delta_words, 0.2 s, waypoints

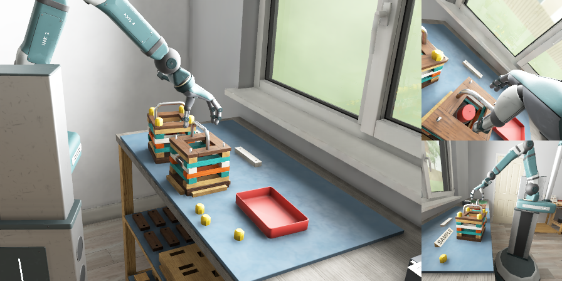R -18 487 1329, 1 100 -1, 90 0 43, 85, tips 15 -2 125, 24 96 126, 6 99 125. Base. Camera 714, 1 38 92, 100 -3 0

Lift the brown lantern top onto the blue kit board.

R left 1 down 21 tipaway 0 close 18t500512500i500490500m500489500 B500500500
